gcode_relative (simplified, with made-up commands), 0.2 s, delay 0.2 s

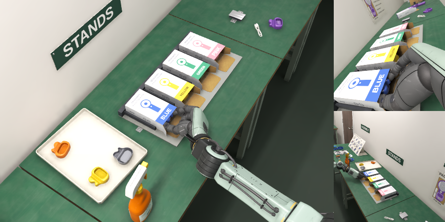R 658 -139 34, 86 7 -51, 8 -100 -1, 22, tips 20 28 149, 20 84 150, 8 54 76, -14 52 68. Base. Camera 229 403 1008, 38 -46 -80, -80 -60 -3

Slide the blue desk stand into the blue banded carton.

G91 G1 X-12.1 Y-1.3 Z0.4 A-0.4 B-2.4 C0.0 S23.5
M100 (index) 0.5 -1.5 0.0
